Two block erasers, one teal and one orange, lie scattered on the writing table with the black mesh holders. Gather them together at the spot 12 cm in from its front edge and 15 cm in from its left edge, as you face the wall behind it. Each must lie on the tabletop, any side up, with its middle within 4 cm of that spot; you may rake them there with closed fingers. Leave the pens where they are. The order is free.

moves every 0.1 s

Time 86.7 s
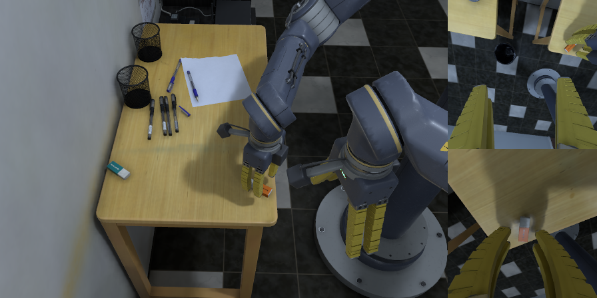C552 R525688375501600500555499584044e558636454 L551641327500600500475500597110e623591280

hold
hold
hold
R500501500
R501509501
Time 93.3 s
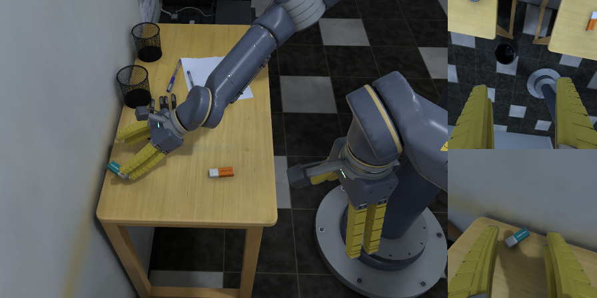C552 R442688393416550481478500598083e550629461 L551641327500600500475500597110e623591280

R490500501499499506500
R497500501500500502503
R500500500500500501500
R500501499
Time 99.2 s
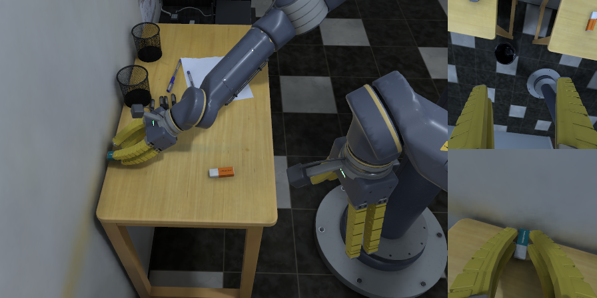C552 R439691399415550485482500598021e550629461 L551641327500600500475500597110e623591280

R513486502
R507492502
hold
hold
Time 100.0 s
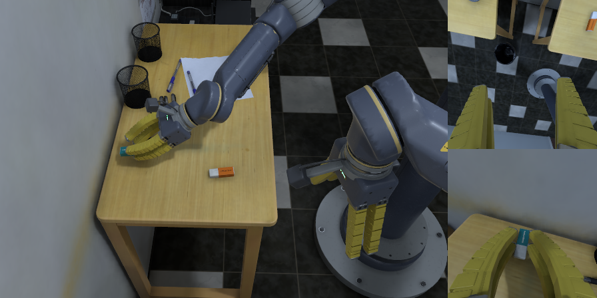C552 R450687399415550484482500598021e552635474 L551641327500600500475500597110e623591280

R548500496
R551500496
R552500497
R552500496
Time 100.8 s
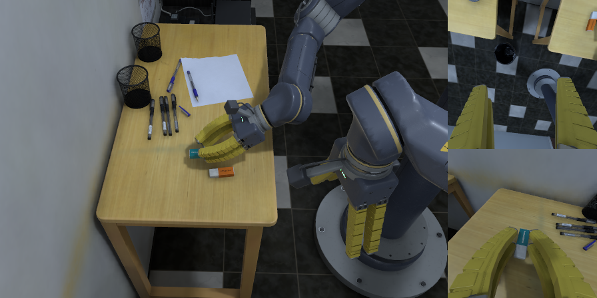C552 R494686396415550484482500598021e571655488 L551641327500600500475500597110e623591280

R550501496
R537510497
R522519498
R511519499
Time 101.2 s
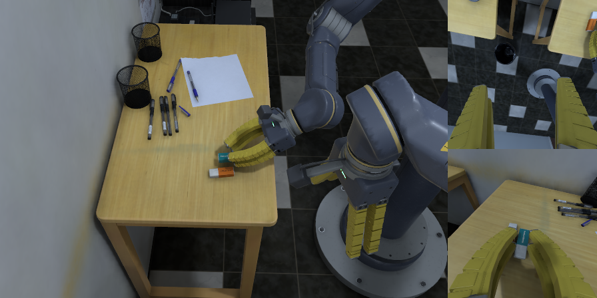C552 R510690395415550484482500598021e580662488 L551641327500600500475500597110e623591280

R505514500500500500510
R500507500500500500508
R500503499
hold
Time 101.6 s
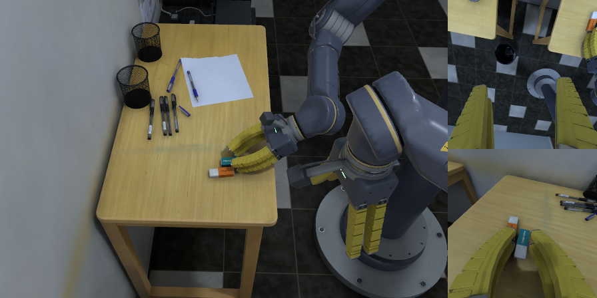C552 R511694395415550485482500598026e581663488 L551641327500600500475500597110e623591280

hold
hold
hold
hold
hold
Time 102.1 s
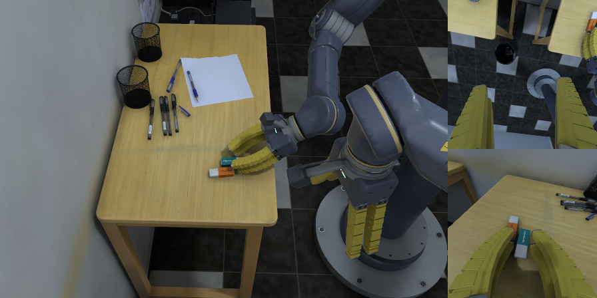C552 R511694395415550485482500598031e582663488 L551641327500600500475500597110e623591280

hold
hold
R500488500
R501474501500500500509
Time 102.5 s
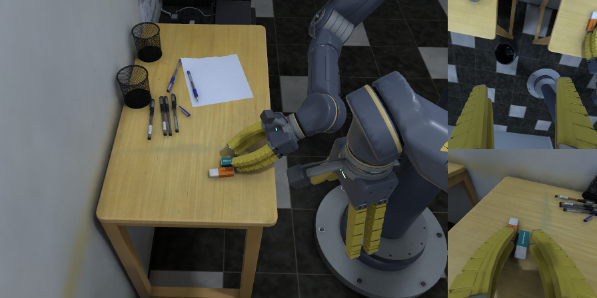C552 R511690395415550484482500598030e581663488 L551641327500600500475500597110e623591280

R504466503
R509465507500500500537
R518465512
R525467517500501500540
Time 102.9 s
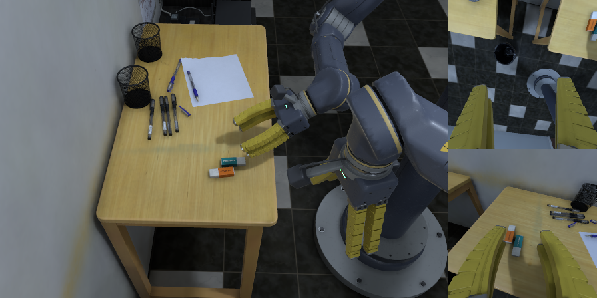C552 R517675399415550484482500598068e582663491 L551641327500600500475500597110e623591280

R529468520500501500534
R528470520500500500535
R523475517
R517482512
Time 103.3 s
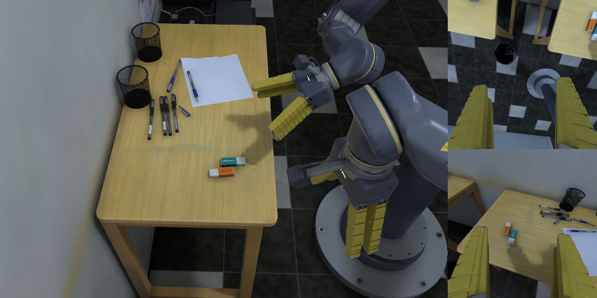C552 R527664407415550483481501598110e589667495 L551641327500600500475500597110e623591280

R509490506
R503497502
hold
hold
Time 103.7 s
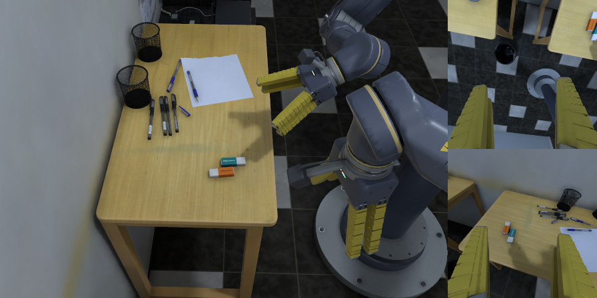C552 R529661408415550484482500598110e591668495 L551641327500600500475500597110e623591280

hold
hold
hold
hold
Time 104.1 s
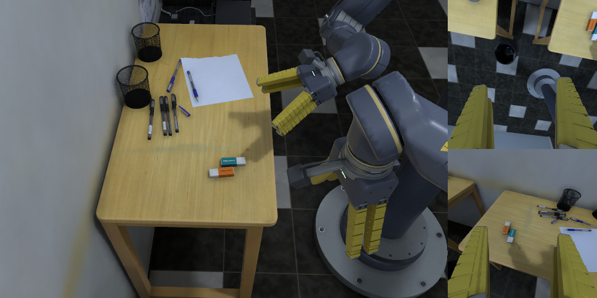C552 R529662408415550484482500598110e591668495 L551641327500600500475500597110e623591280

hold
hold
hold
hold
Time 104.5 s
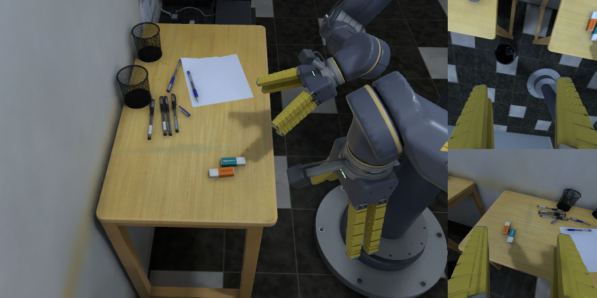C552 R529662408415550484482500598110e591668495 L551641327500600500475500597110e623591280

done
